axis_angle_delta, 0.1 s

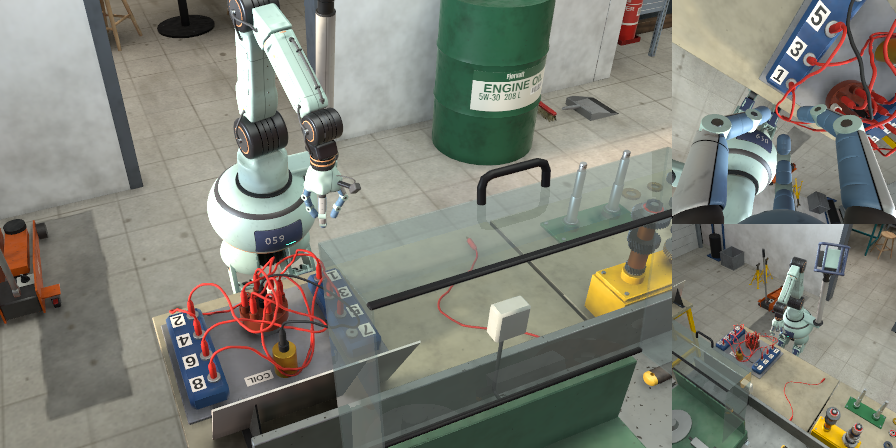R 317 50 257, 0 -2 -100, 9 -100 2, 36, tips 0 -26 146, 22 13 147, -23 13 147. Base. Camera 1617 -423 1280, -74 29 -60, 38 92 -3

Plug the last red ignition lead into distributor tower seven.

position: 0.0 6.1 -1.4; rotation: 0.50 -0.24 -0.83 1.8; gripper: 3.6; index: 0.0 0.0 0.0; middle: 0.0 0.0 0.0
